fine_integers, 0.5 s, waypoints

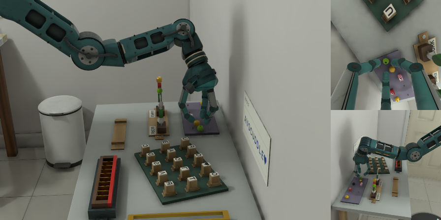R 629 67 53, 0 0 -100, -66 75 0, 30, tips 0 -24 153, 20 12 153, -20 12 153. Base. Camera 595 -1143 601, -5 92 -40, 100 4 -3
62937,6728,5263,-11046,29379,-24,3015,0,-2354,15268,2026,1170,15256,-2009,1160,15269,0,0,0

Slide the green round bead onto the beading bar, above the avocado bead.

62858,6751,2699,-11051,29380,-21,3030,0,-2311,15266,2082,1198,15262,-2003,1194,15265,-5,0,2
